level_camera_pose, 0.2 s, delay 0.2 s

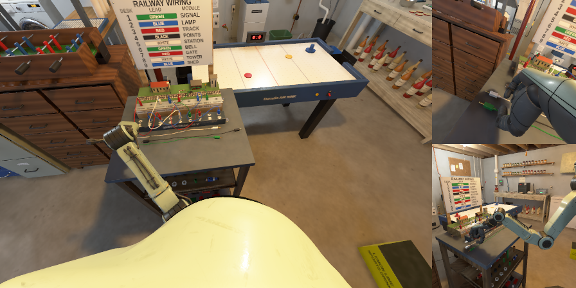R -427 629 465, -31 95 6, -11 -10 99, 10, tips 22 36 129, 24 77 130, 8 52 90, -13 49 80. Base. Camera 668, 0 81 58, 100 0 0
R393657366469595506489490599010t500500500i500500500m500500500r500500500 B500500500

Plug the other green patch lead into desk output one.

R390659366469595506489490599007t500501499i500498500r500500499
